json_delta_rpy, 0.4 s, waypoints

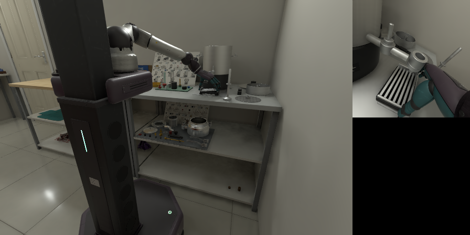R 585 -249 822, 24 -8 -97, 5 -99 10, 96, tips 15 -15 122, 21 110 122, 4 108 125, -13 102 121, -28 102 104. Base. Camera -475 -471 1044, 85 37 -37, 39 -92 -2

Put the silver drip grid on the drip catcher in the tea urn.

{"arm": {"position": {"x": -0.5, "y": -0.5, "z": -1.5}, "rotation": {"roll": 1.2, "pitch": -0.4, "yaw": 0.0}, "grip": 0.99, "thumb": {"thumb_x": 0.0, "thumb_y": 16.9, "thumb_z": 4.3}, "index": {"index_x": -0.7, "index_y": -10.3, "index_z": 3.0}, "middle": {"middle_x": 0.2, "middle_y": -6.3, "middle_z": 0.9}, "ring": {"ring_x": -0.1, "ring_y": 0.2, "ring_z": 0.6}, "little": {"little_x": 0.0, "little_y": 0.7, "little_z": -0.3}}, "base": {"forward": -0.1, "left": 0.0, "turn_left": 0.0}}
